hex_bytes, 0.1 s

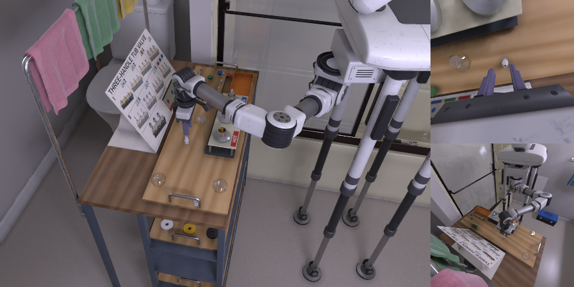R -85 1011 1052, 1 100 1, -19 1 -98, 32. Camera 1096, 1 72 69, 100 -2 0

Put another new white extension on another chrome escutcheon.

7F4808818800800800B55
